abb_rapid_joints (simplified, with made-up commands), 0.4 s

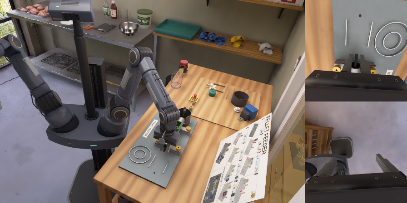R joints -34 -13 -26 89 -26 105 3, 298 -341 249, 0 0 -100, 0 -100 0, 110. L joints 103 -1 66 104 -17 65 -53, 305 460 63, 0 0 -100, -38 -93 0, 19. Torso joints 586. Base. Camera 1008 398 910, -78 -1 -62, -6 100 5
T_ROB_R: MoveAbsJ [-34.1,-13.3,-25.7,88.9,-26.5,104.9,2.6], v10, fine, tool0;
T_ROB_R: g_MoveTo 110.0;
T_ROB_L: MoveAbsJ [102.8,-0.7,66.1,103.7,-16.8,65.2,-53.2], v10, fine, tool0;
T_ROB_L: g_MoveTo 19.5;
Set_torso [586.2];
Set_base [0.0,0.0,0.0];

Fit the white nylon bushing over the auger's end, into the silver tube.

T_ROB_R: MoveAbsJ [-34.1,-13.2,-25.7,88.8,-26.5,105.0,2.7], v10, fine, tool0;
T_ROB_L: MoveAbsJ [105.4,-6.4,65.8,97.4,-12.4,69.9,-64.3], v150, fine, tool0;
T_ROB_L: g_MoveTo 55.5;
